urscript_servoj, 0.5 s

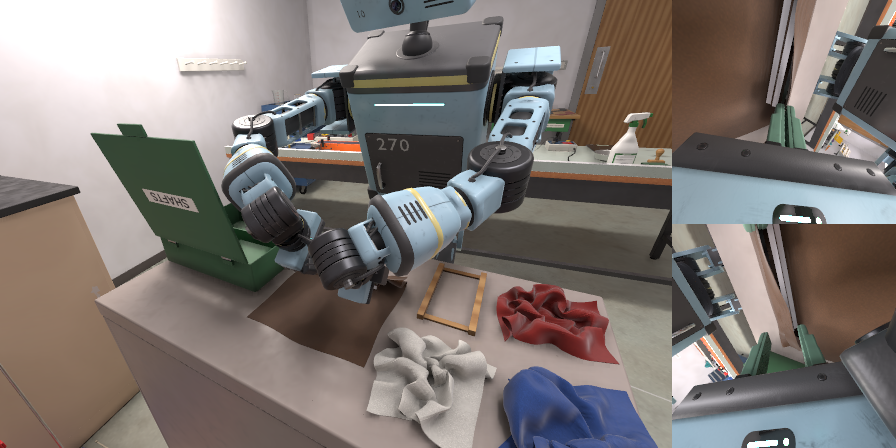R joints 106 13 -97 62 116 -104 -40, 471 -89 62, -64 0 -77, 77 -1 -64, 39. L joints 99 0 -91 42 114 -113 -43, 455 37 42, -76 0 -64, -64 0 76, 2. Torso joints 416. Base. Camera 946 226 420, -78 -44 -44, -47 88 -5
servoj([1.8575, 0.2236, -1.7005, 1.0742, 2.0301, -1.8108, -0.6935]) # right
rq_move(166) # right
servoj([1.7205, -0.0019, -1.5801, 0.7389, 1.9829, -1.9793, -0.7504]) # left
rq_move(250) # left
set_torso([0.416])
set_base([0.000, 0.000, 0.0000])

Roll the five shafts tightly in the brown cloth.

servoj([1.9310, 0.3671, -1.7063, 1.4718, 1.8592, -1.5810, -0.4823]) # right
rq_move(131) # right
servoj([1.7177, -0.0042, -1.5818, 0.7320, 1.9812, -1.9796, -0.7556]) # left
rq_move(247) # left
set_torso([0.417])
